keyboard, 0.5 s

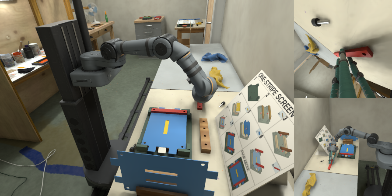R 271 547 870, 17 65 74, -16 76 -63, 32. Base. Camera 572, -4 52 85, 100 7 0

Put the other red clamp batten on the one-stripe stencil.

> f1 x12
